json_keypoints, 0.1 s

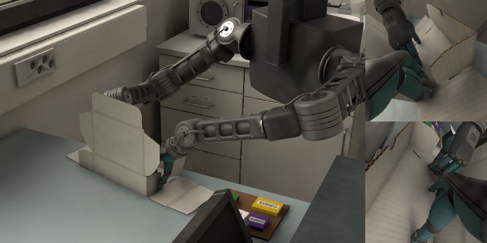R 568 -171 13, 32 -3 -95, 0 100 -3, 69, tips 15 -9 123, 16 108 123, 6 44 74, -10 40 66. L 542 -42 18, 21 4 -98, -27 96 -2, 0, tips 18 -37 124, 20 -50 124, 4 -51 124, -12 -50 121. Base. Camera 1294 1048 859, -55 -71 -43, -79 62 -1
{"right": {"points": [529.3, -167.3, 126.8, 567.4, -215.2, 14.4, 567.8, -125.9, 11.9], "thumb": [14.8, -8.7, 122.7], "index": [15.7, 107.7, 122.8], "middle": [6.0, 43.7, 74.2], "ring": [-10.0, 40.2, 66.1]}, "left": {"points": [516.2, -46.4, 135.1, 539.0, -32.4, 17.7, 544.4, -51.7, 18.1], "thumb": [17.8, -37.4, 124.3], "index": [20.3, -50.4, 124.3], "middle": [4.1, -51.0, 123.8], "ring": [-12.3, -50.3, 121.3]}, "base": [0.0, 0.0, 0.000]}

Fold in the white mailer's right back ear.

{"right": {"points": [532.2, -183.9, 149.7, 561.0, -235.5, 36.8, 563.2, -150.2, 30.9], "thumb": [17.8, -9.7, 122.7], "index": [22.1, 103.3, 124.5], "middle": [6.1, 43.6, 74.1], "ring": [-10.1, 40.0, 66.5]}, "left": {"points": [511.3, -42.0, 113.1, 533.0, -25.6, -4.2, 538.4, -44.9, -4.2], "thumb": [16.2, -52.0, 119.1], "index": [20.1, -44.8, 122.2], "middle": [4.2, -49.8, 123.1], "ring": [-12.5, -50.5, 121.5]}, "base": [0.0, 0.1, 0.000]}
